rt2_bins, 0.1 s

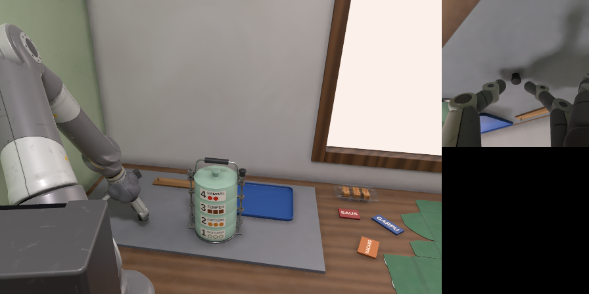R 623 -7 55, 28 -25 -93, 80 59 8, 35, tips 0 -30 176, 30 122 159, 0 28 178, -30 122 159. Base. Camera -344 -183 777, 89 -9 -45, -9 -100 1

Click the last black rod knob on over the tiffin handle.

0 129 127 130 140 136 117 197 128 128 128 128 128 128 128 128 128 128 128 128 128 128 128
